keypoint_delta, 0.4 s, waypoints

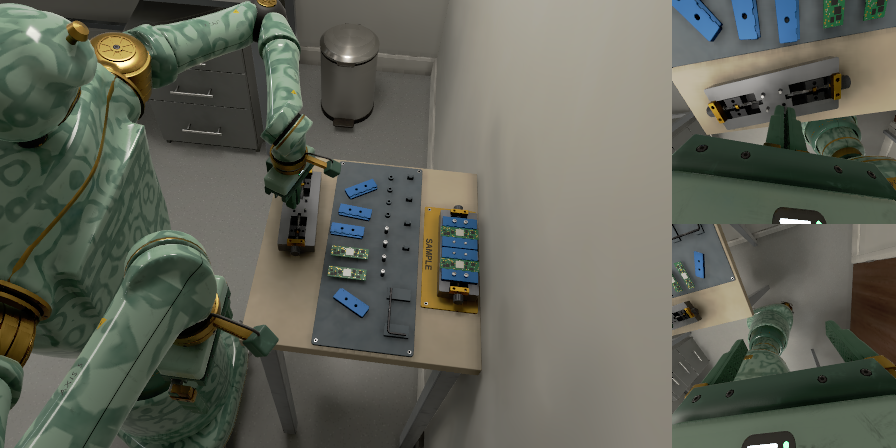R -148 649 229, 0 100 0, -13 0 -99, 110. L -79 890 644, -1 100 0, -49 -1 -87, 3. Base. Camera 1804, 1 83 55, 100 -1 0

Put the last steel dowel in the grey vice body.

R500500500 L501503500501499503497499495 B500500500
